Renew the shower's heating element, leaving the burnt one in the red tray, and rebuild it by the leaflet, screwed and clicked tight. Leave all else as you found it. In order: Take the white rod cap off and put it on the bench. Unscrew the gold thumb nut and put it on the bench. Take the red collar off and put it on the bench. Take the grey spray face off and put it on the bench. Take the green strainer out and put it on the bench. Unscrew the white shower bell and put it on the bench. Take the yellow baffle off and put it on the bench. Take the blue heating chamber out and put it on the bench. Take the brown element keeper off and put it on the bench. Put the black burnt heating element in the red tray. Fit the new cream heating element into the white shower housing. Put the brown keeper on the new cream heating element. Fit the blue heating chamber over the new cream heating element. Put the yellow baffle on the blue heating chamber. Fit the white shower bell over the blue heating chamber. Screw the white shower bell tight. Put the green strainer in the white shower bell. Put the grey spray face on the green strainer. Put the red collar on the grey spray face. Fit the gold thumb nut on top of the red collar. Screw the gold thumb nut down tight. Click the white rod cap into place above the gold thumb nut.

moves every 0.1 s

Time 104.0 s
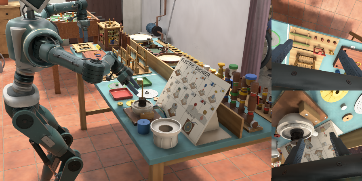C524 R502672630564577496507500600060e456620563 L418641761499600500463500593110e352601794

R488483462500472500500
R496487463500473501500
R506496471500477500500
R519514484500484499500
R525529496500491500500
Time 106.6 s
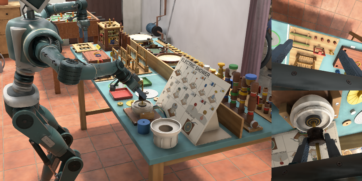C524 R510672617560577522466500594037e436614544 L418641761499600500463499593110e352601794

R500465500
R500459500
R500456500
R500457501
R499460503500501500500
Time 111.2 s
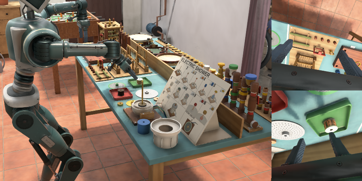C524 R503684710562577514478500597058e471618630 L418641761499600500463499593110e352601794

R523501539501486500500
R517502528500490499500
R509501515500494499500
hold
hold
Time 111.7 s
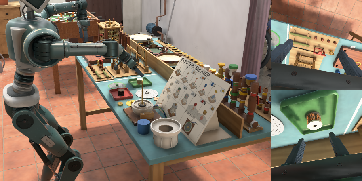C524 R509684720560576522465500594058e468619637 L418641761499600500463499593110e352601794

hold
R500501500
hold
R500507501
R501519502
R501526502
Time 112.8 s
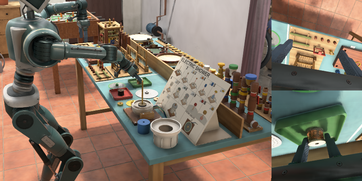C524 R510696720561576523465500594037e466626639 L418641761499600500463500593110e352601794

R500500500500500500490
R500500500500500501490
R500500500500500501490
R500500500500500500500
hold
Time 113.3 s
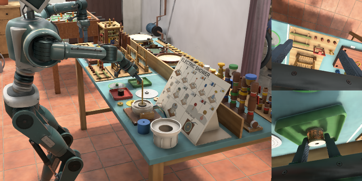C524 R510696720560577522465500594036e466626639 L418641761499600500463500593110e352601794

hold
R500487495
R500475488
R501469473
R502471460
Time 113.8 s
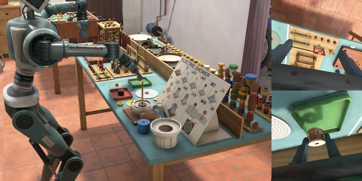C524 R509686712560576523465500594036e470620632 L418641761499600500463500593110e352601794

R503472452
R502472450
R502473450
R502474449
R502475449
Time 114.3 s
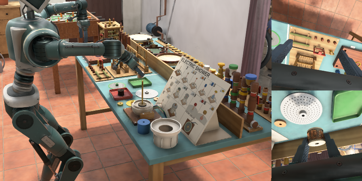C524 R510671686560576523465499594036e473609604 L418641761499600500463500593110e352601794

R502475449
R502475448
R502476448
R502478448
R502478448
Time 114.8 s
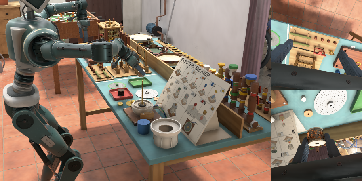C524 R510658658560576523465500594036e465603576 L418641761499600500463500593110e352601794

R502479448
R501480448
R501481447
R501481447
R502482448
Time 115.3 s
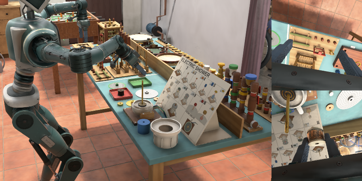C524 R510647629560576523465500594036e446605552 L418641761499600500463500593110e352601794

R501486452
R501497466
R501509482
R501514493
R500512498
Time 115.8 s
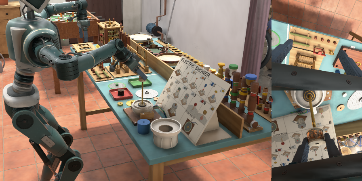C524 R510649616560577522466500594036e434609543 L418641761499600500463500593110e352601794

R500507500
hold
hold
hold
R500512500
R500524500
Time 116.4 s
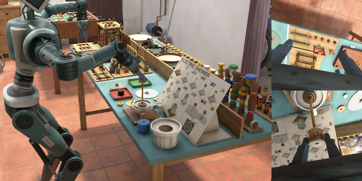C524 R510652617560577522466500594036e434609543 L418641761499600500463500593110e352601794

R500533500
R500537500
R500539500
R500538500
R499534500
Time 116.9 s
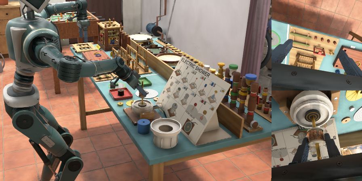C524 R510672617560577522465500594036e436612544 L418641761499600500463499593110e352601794

R499526500e507500503
R500518500e506499503
R500512500e504500502
R500509500e503501502
R499510500
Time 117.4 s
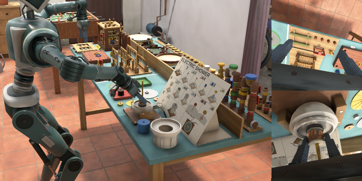C524 R510680617561576522465501594036e438612546 L417641761499600500463500593110e352601794

hold
hold
R500510500
hold
R500509500
R500504500
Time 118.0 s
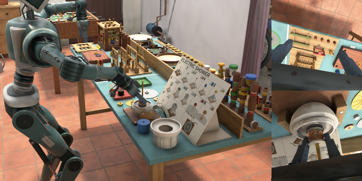C524 R510680617561576522465501594036e439612546 L417641761499600500463500593110e352601794

R499499500
R499498500
hold
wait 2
R500500500500500500500
hold
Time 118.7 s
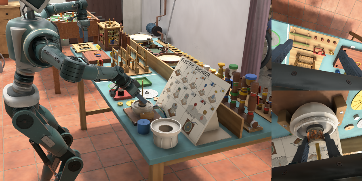C524 R510680617561576522465501594036e438612546 L418641761499600500463499593110e352601794

hold
hold
R500500500500500500521
hold
hold
hold
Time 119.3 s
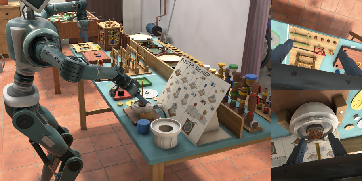C524 R510680617561576522465501594057e438612546 L418641761499600500463499593110e352601794

hold
hold
R487491495500500501500
R476481492500501502500
R476479495500506501500
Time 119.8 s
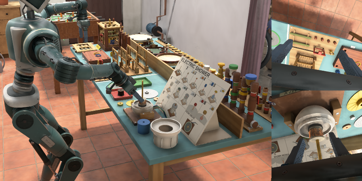C524 R504675615561577521467500594057e433612543 L418641761499600500463500593110e352601794

R483485502500512500500
R493491511500520500500
R501496519499526500500
R506499524499529500500
R509501525500529500500e553492553
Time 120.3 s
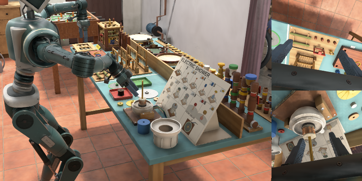C524 R503672623564577494509500600057e448610553 L418641761499600500463499593110e352601794

R511503526500529500500e548495558
R514504529500529500500
R518509533500528500500
R523511538500527500500
R527515540500523500500
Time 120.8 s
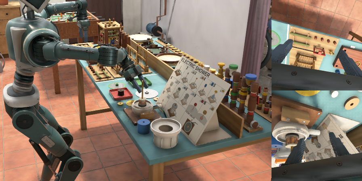C524 R513676640553577463557500582057e470611587 L418641761499600500463499593110e352601794

R531518539500519500500
R534521536500515500500
R534520534501511499500
R529517529501508499500
R524513522500506499500
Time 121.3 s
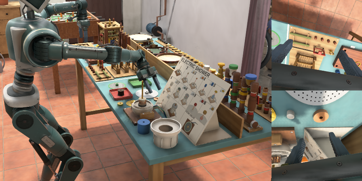C524 R529686658542577451576501565057e472620619 L418641761499600500463499593110e352601794

R515508512
hold
hold
R502499499
hold
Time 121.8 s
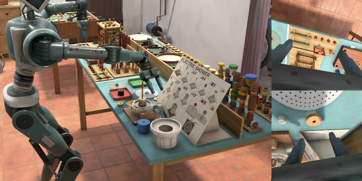C524 R532687659542576451576500565057e471622626 L418641761499600500463499593110e352601794

R501501500
R500511501
R500523501
R500526501
R500523500501500500460
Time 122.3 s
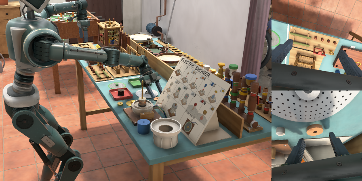C524 R532696660542576451576500565057e470627628 L418641761499600500463499593110e352601794

R500515500501500500460
R501506500500500500460
R500501501500500500460
R499500501500500500462
R500500500
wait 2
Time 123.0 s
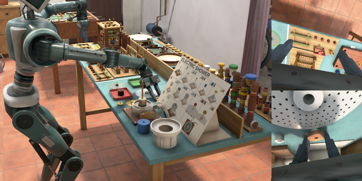C524 R532699660542577451576500565035e469629630 L418641761499600500463500593110e352601794

hold
R500485500
R499468499
R499454496500498500500
R497450492500495500500
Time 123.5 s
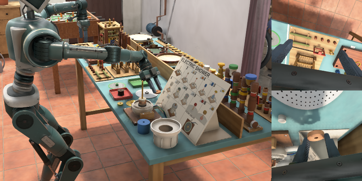C524 R531684659543577452575500567035e471622625 L418641761499600500463500593110e352601794

R495451484500489500500
R491455475500483501500
R487461467499478501500
R485467463499475500500
R485470462500473500500
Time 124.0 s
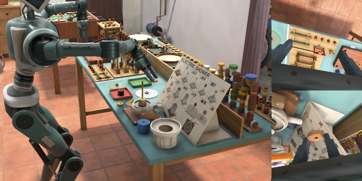C524 R525662644558576471545500589035e471606594 L418641761499600500463500593110e352601794

R484471462500473501500
R483471463500473501500
R483472463500472500500
R483478466500472500500
R484483469500472500500
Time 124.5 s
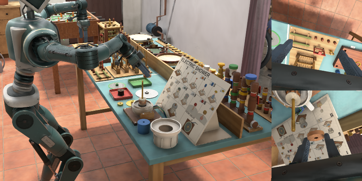C524 R515648625564577504495500600035e452604557 L418641761499600500463500593110e352601794

R485489474500474500500
R487495478500477500500
R491506486500484500500
R496514493500492500500
R499516498499497500500
